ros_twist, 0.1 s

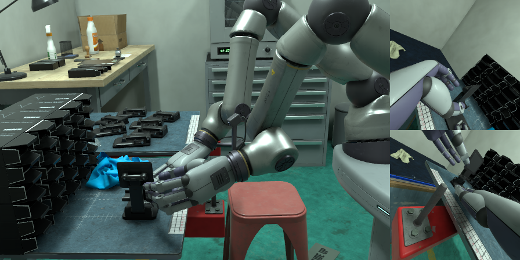R 565 -102 756, 20 11 -97, 83 50 23, 34, tips 61 114 81, 33 158 106, 6 171 110, -22 160 107. L 623 32 879, 81 -52 -28, -53 -85 5, 40, tips 16 -23 137, 25 -80 138, 5 -80 138, -14 -80 134. Camera 646 730 1225, -14 -94 -32, -99 16 -4

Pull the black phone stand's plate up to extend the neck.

right_twist: {linear: {x: 0.000, y: 0.000, z: 0.000}, angular: {x: 0.00, y: 0.00, z: 0.00}}
right_gripper: {position: 0.020}
right_thumb: {thumb_x: 0.000, thumb_y: 0.000, thumb_z: 0.000}
right_index: {index_x: -0.001, index_y: -0.009, index_z: 0.004}
right_middle: {middle_x: 0.000, middle_y: 0.000, middle_z: 0.000}
right_ring: {ring_x: 0.000, ring_y: -0.012, ring_z: 0.010}
left_twist: {linear: {x: -0.012, y: -0.006, z: 0.051}, angular: {x: 0.18, y: 0.55, z: 0.39}}
left_gripper: {position: 0.040}
left_thumb: {thumb_x: 0.000, thumb_y: 0.000, thumb_z: 0.000}
left_index: {index_x: 0.000, index_y: 0.000, index_z: 0.000}
left_middle: {middle_x: 0.000, middle_y: 0.000, middle_z: 0.000}
left_ring: {ring_x: 0.000, ring_y: 0.000, ring_z: 0.000}
